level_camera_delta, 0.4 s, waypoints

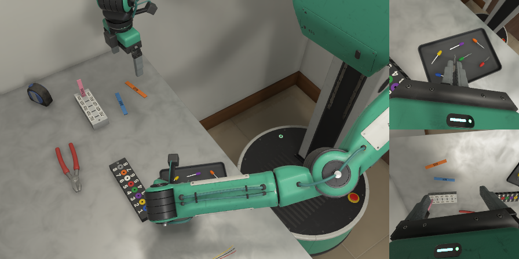R -192 790 841, 0 100 0, 64 0 -77, 110. L -28 967 531, 22 77 61, 94 1 -34, 7. Camera 1809, 0 80 60, 100 0 0

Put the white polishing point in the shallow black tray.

R500500500500500500500 L500519501500500500493
